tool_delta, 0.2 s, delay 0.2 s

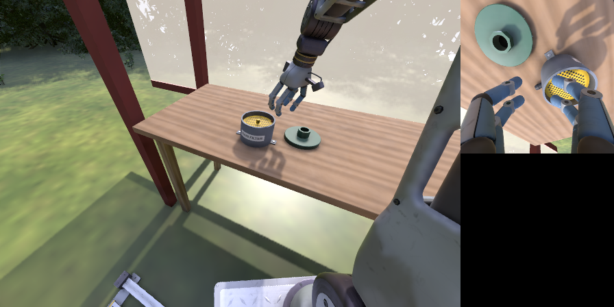R 187 264 540, -12 98 18, -85 0 -53, 48, tips 18 -32 147, 18 32 146, -18 31 146, -18 -31 147. Base. Head -3 42. Camera 394, 0 67 74, 100 0 0

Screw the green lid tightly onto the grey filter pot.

R556429519501521502501t500500501i500500500m500500500r500500500 B500500500
